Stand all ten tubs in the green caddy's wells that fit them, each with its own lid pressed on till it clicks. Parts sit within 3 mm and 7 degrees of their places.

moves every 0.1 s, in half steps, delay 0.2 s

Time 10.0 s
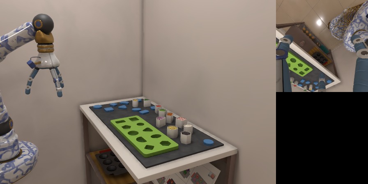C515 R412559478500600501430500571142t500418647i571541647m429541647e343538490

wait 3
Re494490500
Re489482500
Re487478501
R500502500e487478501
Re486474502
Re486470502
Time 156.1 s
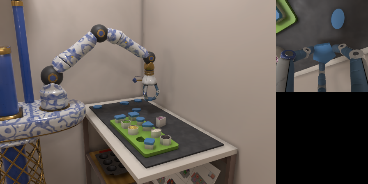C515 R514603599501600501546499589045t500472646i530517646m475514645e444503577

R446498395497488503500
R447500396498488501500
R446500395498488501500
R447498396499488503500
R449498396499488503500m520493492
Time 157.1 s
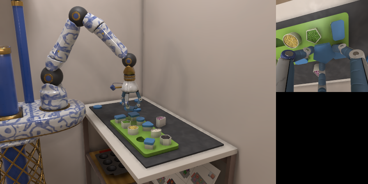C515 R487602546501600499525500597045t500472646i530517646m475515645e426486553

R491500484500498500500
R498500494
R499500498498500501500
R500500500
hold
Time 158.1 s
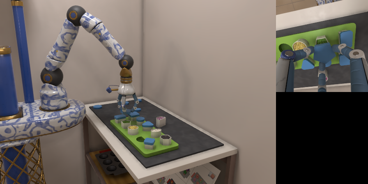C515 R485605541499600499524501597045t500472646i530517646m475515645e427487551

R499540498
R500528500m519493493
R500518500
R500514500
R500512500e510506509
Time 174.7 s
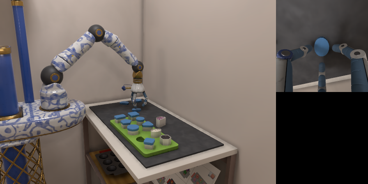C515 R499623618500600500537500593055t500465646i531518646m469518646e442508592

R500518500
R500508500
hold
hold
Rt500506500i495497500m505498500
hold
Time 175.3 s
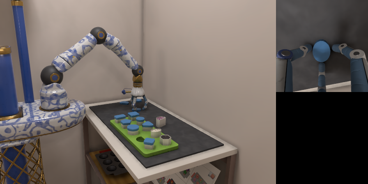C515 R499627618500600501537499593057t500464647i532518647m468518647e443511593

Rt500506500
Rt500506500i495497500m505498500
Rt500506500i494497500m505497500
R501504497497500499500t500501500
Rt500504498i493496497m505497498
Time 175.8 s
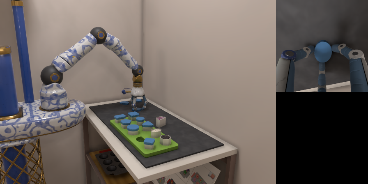C515 R498627618500600501537499593047t500472647i530517648m473516647e443511593

Rt500510496i486492495m512493495
Rt500516494i479488492m518490492
Rt500516494i479488492m518489492
R501494493t500515494m517489492
R504480488500498500500i480488492
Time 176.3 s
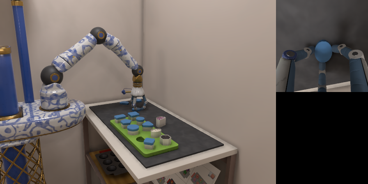C515 R498627618500600500537500593043t500474646i529517647m476515646e443511593

R509456470500496500500i480487491
R514426445498496501500i481487492
R522410416498494501500
R529408395500490500500
R533424381500488500500e490464439
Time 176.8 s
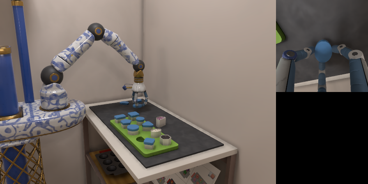C515 R502611604500600500533500595043t500474646i528517647m475514646e440502585

R534450378499490503500
R533474379499490503500
R534492376498490501500
R534498376498488501500
R533500379500488500500
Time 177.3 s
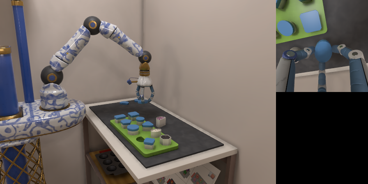C515 R510602575500600500524500597043t500474646i528517647m475514646e441497569

R533500379500490500500i481486492m517491493
R533500379499490498500
R533500381497490499500
R533500379498490501500
R532500383500490500500
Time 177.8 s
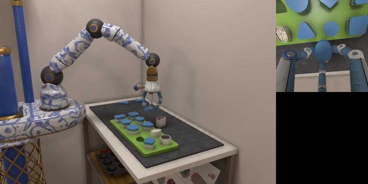C515 R519602543499600500514500599043t500474646i529517647m476515646e448502554

R529500395499490498500
R521500418499492498500
R515498446
R508500471
R504500488
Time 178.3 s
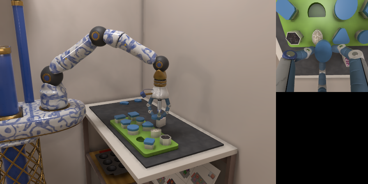C515 R526602518499600500506500600043t500474646i529517647m476515646e454511541

Ri481486492m516489493
hold
hold
R494514496498498501500
R487532490
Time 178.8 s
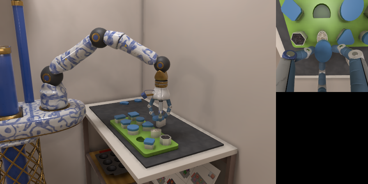C515 R526602517500600499506501600043t500473646i529516647m476514646e454511540

R487546490500498500500
R491550493500498500500e509514501
R495540498
R498528501
R500518500
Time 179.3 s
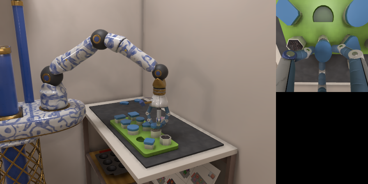C515 R524612515499600499505501600043t500473646i529516647m476514646e456514540

R499514498
R500512500
R500510500
hold
hold
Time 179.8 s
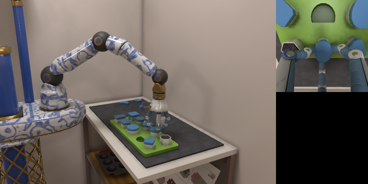C515 R524616515499600499505501600043t500473646i529516647m476514646e457516540

hold
R500506500t501517492i479484490m518488491
R500512500t501518492i478484490
R500516500
R500520500
R500520500
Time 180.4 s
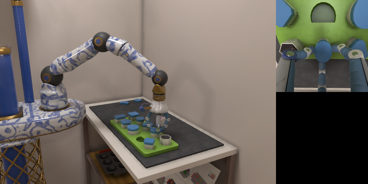C515 R524617515499600499505501600042t500473646i529516646m476514645e457516539

R500516500
R497506499i478484490m516490493
R497498499
R497498499
hold
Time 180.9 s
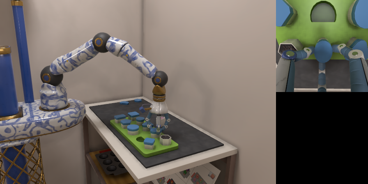C515 R524618515499600499505501600041t500473646i529516646m477513645e457517539

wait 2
R500498500t500509497i489491496m508495497
Rt500499500i499500500m501500500
R500496500i501500500m499500500
R500494500t500499500i501501500m499501500
R500484500t500499500i501501500m498501500
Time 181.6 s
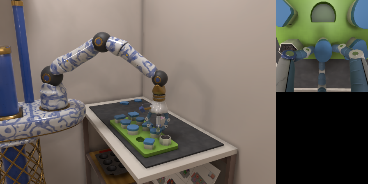C515 R524617515499600499505501600045t500471646i531517647m476514645e457516539

R501474502t500498500i502501500m498501500
R502470510500508500500t500497500m498501500
R502474521500520500500t500496500i501500500m497502501
R507484543500540500500i499499500m497502501
R509494565500558500500t500498500i498499500m497502501
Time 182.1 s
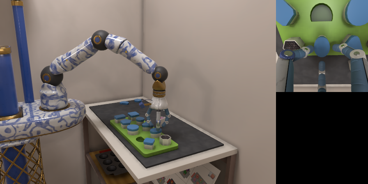C515 R524612517499600499511501599051t500468647i533518647m473515645e455513541

R513500585500578500500
R516502602500592500500t500499500
R516502608499598498500
R515500606499598498500
R513500594501588497500
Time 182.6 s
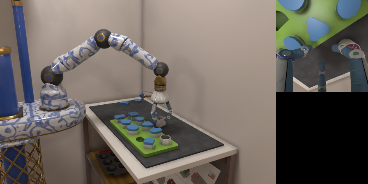C515 R528611543500600499580501560054t500465647i531518647m471517646e457513557

R511500580502574499500m499500500e501514560
R507500555500552500500e500512543
R505500535500532500500e500508526
R503500514e499504509
R502500504500504500500
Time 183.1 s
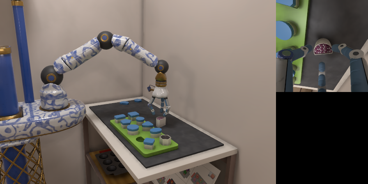C515 R530611558500600500599500514054t500465647i531518647m470517646e457516570

hold
hold
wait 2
R499508498
R501518497
R501526497
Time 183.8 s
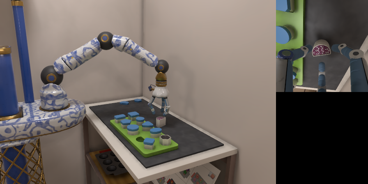C515 R530612559500600500599500513054t500465647i531518647m470517646e457517571

R501528497502500499500
R499528498
R500526500
R500520500
R500512500
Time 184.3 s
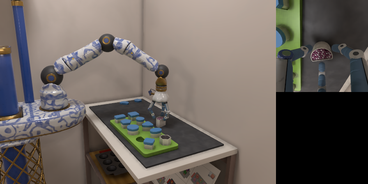C515 R531619558500600500599500513054t500465647i531518647m470517646e459520570

R499506498
hold
R500500500
hold
Rt500503500i497498500m502499500
R500500500t500505500i495497500m504498500
R500502500t500505500i495497500
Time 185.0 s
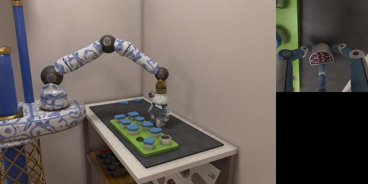C515 R531621558500600500599500513054t500465647i531517647m470517646e460521570

Rt500505500i495497500m504498500
Rt500505500i495497500m504498500
Rt500500499i495497500m504498500
R500498500t500499500i499500500
R499486498500498500500t500506498i493496497m505497498
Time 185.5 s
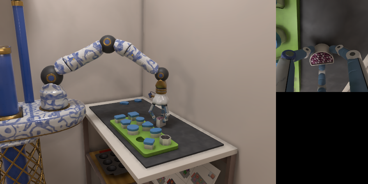C515 R530621558500600500599500513040t500472647i524514647m475514646e460521570

R496468491500494500500t500512497i487493494m511494495
R484444472500482500500t500513496i485491493m514492494
R473428450500468500500t500509497i488493495m511493495
R461436425500452500500t500510496i487492494m513492494
R451456406498438501500t500511496i485492494m515491494
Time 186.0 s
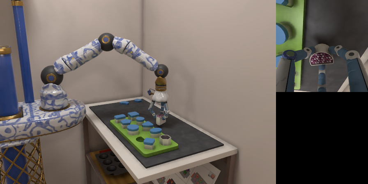C515 R528611552501600500597499525037t500474646i522513646m476514646e455513567

R444478393499430503500t500513495i483491492m516490493
R441492392501426502500
R440498390501426502500m516491493
R443498392499428503500i484491493
R447498401498434501500
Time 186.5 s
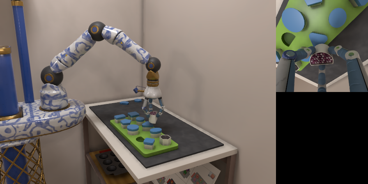C515 R513605525500600500563499577037t500474646i522513646m476514646e447502550

R455500415500442500500
R466500438500458500500
R480500463498474501500
R491500482
hold
